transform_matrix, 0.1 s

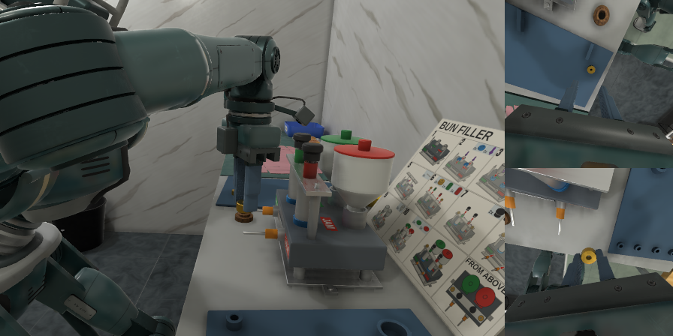R 397 -146 149, 0 0 -100, 43 -90 0, 27. L 386 255 181, 0 2 -100, -99 -10 0, 38. Base. Camera 394 -633 330, 2 97 -26, 100 -1 5
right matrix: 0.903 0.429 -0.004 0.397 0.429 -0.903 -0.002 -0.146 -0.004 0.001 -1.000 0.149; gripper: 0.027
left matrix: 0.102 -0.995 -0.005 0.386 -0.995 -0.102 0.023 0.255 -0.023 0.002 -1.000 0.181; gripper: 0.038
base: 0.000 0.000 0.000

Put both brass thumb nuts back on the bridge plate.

right gripper: 0.021
left matrix: -0.041 -0.999 -0.010 0.375 -0.999 0.041 0.017 0.264 -0.016 0.010 -1.000 0.148; gripper: 0.043
